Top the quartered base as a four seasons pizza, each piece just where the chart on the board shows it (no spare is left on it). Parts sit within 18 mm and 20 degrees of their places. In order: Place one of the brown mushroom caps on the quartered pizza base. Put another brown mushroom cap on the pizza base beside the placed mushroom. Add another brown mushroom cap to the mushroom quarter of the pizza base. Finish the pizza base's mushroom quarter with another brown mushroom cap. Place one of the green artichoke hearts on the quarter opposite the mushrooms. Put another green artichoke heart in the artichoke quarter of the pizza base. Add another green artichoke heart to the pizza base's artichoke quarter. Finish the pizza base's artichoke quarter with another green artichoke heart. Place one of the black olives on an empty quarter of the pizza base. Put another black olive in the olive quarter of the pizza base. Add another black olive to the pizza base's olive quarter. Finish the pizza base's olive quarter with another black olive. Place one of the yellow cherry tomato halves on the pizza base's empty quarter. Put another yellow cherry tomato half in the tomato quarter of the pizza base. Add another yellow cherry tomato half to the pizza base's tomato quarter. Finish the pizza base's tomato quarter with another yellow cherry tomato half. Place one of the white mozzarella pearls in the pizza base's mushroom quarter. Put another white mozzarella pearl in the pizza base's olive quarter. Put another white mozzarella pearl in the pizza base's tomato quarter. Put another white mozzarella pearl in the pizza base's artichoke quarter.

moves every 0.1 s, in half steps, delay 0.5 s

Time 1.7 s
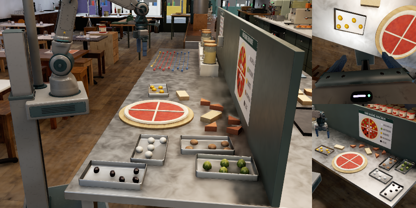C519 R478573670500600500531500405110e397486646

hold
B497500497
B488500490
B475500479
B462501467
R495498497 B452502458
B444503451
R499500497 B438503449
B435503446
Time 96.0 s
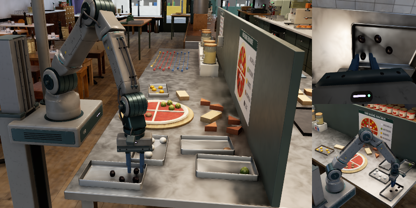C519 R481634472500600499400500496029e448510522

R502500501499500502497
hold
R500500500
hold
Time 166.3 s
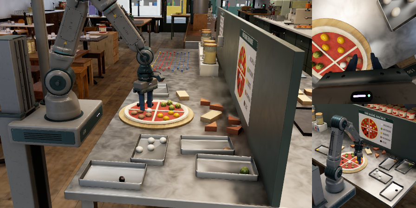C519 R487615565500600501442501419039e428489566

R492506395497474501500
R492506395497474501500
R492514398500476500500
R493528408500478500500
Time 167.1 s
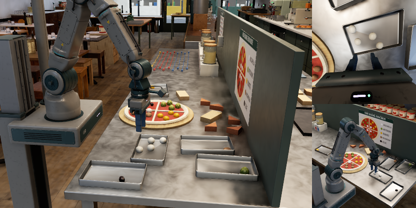C519 R483619520500600500476500403039e433492549

hold
hold
hold
hold
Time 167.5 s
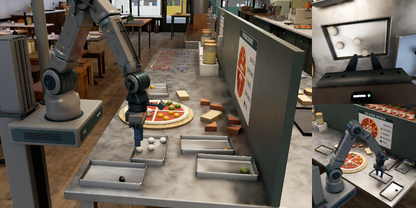C519 R482627507500600501487501401039e438497539

R502504501
R503508499
R503510499
R501510498
R500508500
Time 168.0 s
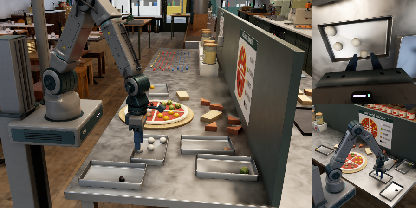C519 R482629507500600500487500401039e440498537

R500508500
R500508500
R500508500
R500508500
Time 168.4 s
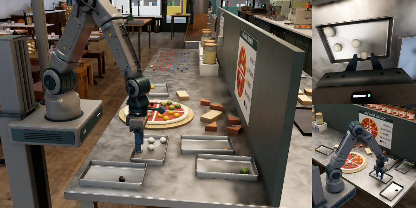C519 R482630507500600500487500401039e441499537

R500508500
hold
hold
R500500500500500500484
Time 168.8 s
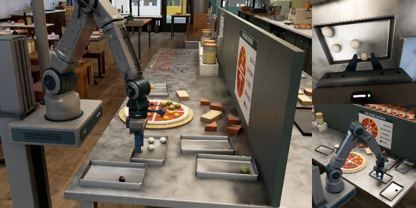C519 R482632507500600500487500401039e442500536

hold
hold
hold
hold
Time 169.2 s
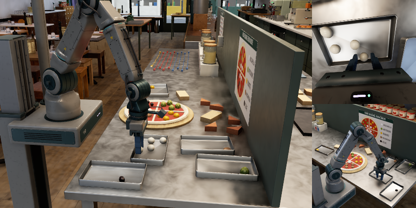C519 R483634507500600500487500401039e443500535

R500500500500500500497
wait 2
R500480500
R499458504
R501438530
R504434558
R507450585
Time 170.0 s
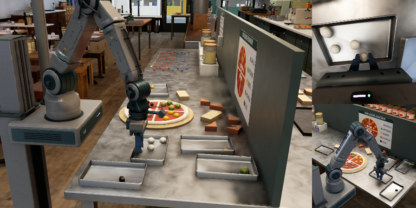C519 R483634507500600500487500401026e443500535

R508472602
R509488610
R510496613
R510500613
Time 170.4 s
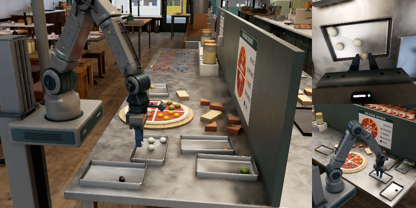C519 R483626509501600500487500401026e438496540

R508500612
R508500612
R508500612
R511500612
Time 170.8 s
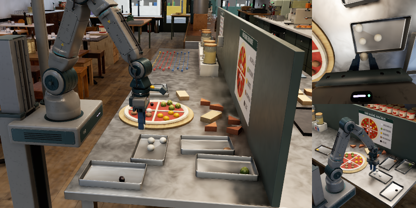C519 R484618530500600500487500401026e432491551

R511500612
R508500612
R508500612
R511500612
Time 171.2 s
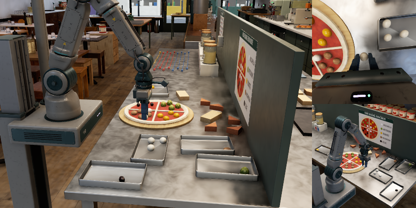C519 R486618553500600499487500401026e431490560

R511502612502500501500
R508506612
R507514607
R507530582
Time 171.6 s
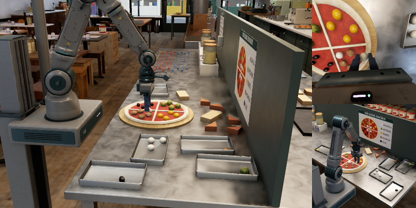C519 R488618574500600499487500401026e433491568

R507542553
R505542525
R502532508
R498520499
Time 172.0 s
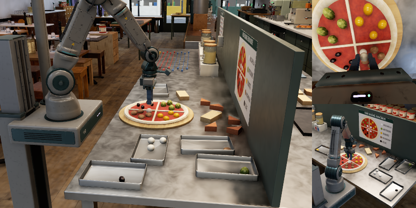C519 R491619601500600500487500401026e437494577

R498512499
R500506500
hold
hold
